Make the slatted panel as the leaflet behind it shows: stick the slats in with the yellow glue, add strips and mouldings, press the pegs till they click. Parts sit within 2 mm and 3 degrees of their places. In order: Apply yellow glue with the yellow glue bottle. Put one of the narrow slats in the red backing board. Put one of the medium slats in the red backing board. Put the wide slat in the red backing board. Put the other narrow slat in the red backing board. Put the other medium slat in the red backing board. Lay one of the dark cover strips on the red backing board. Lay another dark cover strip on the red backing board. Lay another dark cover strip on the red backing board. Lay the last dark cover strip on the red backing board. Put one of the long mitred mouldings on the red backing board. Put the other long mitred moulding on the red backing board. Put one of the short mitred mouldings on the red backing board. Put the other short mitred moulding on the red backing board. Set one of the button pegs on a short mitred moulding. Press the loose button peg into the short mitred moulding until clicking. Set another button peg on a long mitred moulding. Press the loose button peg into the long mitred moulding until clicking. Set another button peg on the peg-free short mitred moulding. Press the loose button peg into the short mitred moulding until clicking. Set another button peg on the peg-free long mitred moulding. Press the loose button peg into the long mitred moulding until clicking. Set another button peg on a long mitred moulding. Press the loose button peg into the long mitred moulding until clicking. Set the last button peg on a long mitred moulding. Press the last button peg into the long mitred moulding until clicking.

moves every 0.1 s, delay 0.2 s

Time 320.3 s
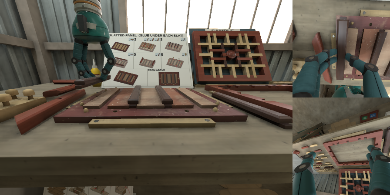C517 R609473271524594524405517527126t500425646i512574647m488574647e634442198 L471507321499600499600501500018t500518645i512483646m488483647e400451308 E514517

L511509496
L504506499
L501503500500500499500
hold
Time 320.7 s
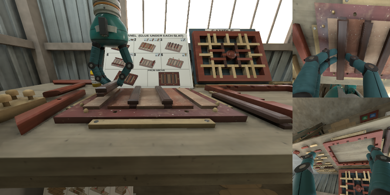C517 R609473271524594524405517527126t500425646i512574647m488574647e634442198 L479511318499600499600501500018t500518645i512483646m488483647e405453311 E514517

hold
hold
L500505500501500501500
L500510501502500501500
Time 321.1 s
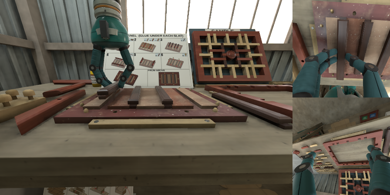C517 R609473271524594524405517527126t500425646i512574647m488574647e634442198 L480511318500600499600500500018t500518645i512483646m488483647e405453311 E514517

L500510500
L500506500
L500504500
L500503500
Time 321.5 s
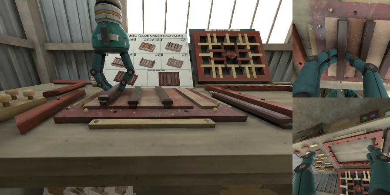C517 R609473271524594524405517527126t500425646i512574647m488574647e634442198 L479515318499600501600501500018t500518645i512483646m488483647e405455312 E514517

hold
hold
hold
hold
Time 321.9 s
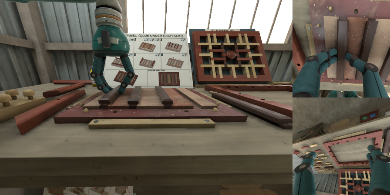C517 R609473271524594524405517527126t500425646i512574647m488574647e634442198 L480516318499600501600501500018t500518645i512483646m488483647e405455312 E514517

hold
Lt500494498i500505499m500505499
Lt500501500i500501500m500501500
Lt500502500i500499500m500499500
Lt500502500i500497500m500497500
Lt500502500
Lm500497500
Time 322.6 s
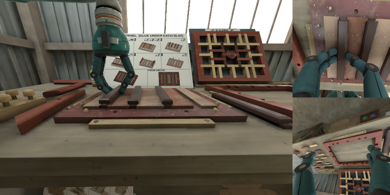C517 R609473271524594524405517527126t500425646i512574647m488574647e634442198 L480516318499600501600501500022t500520646i512481647m488482647e405455312 E514517

hold
hold
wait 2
L501487500500502501500t500502500i500498500m500499500
L504474499500507500500
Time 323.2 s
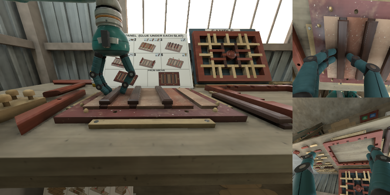C517 R609473271524594524405517527126t500425646i512574647m488574647e634442198 L480516318499600501600501500026t500522646i512479647m488478647e405455312 E514517

L515466496500522500500
L526466493499537500500e526487510
L533474492499544500500e534491513
L536483491499545500500e535495513
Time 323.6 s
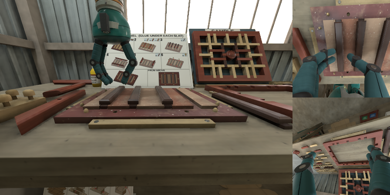C517 R609473271524594524405517527126t500425646i512574647m488574647e634443198 L484504317499600501598501478029t500524646i512477647m488477647e411450314 E514517

L536490491500545500500
L535494491500545500500
L533496492500544499500
L533498492500544499500
